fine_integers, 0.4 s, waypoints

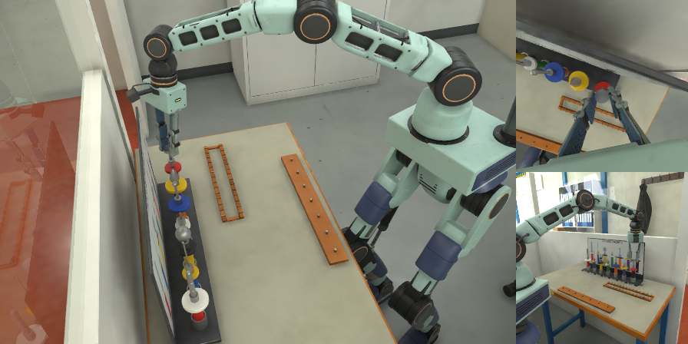R 604 -390 179, 14 3 -99, 25 -97 0, 28. Base. Camera 922 559 946, -39 -63 -67, -83 56 -4
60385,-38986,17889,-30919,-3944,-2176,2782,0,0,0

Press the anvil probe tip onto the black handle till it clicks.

60322,-38956,15678,-30914,-3941,-2162,115,11,-25,0
